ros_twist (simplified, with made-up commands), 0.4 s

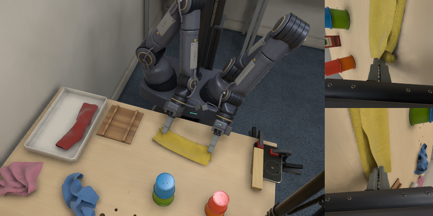R 370 -24 23, 73 -16 -67, 65 -14 74, 2. L 399 174 30, 73 -11 -67, -66 11 -74, 2. Base. Camera 1049 124 988, -63 -16 -76, -31 95 6

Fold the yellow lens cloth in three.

right_twist: {linear: {x: -0.002, y: 0.000, z: 0.001}, angular: {x: 0.00, y: 0.00, z: 0.00}}
right_gripper: {position: 0.013}
left_twist: {linear: {x: -0.002, y: 0.000, z: 0.000}, angular: {x: 0.00, y: 0.00, z: 0.00}}
left_gripper: {position: 0.013}
cmd_vel: {linear: {x: 0.000, y: 0.000}, angular: {z: 0.000}}
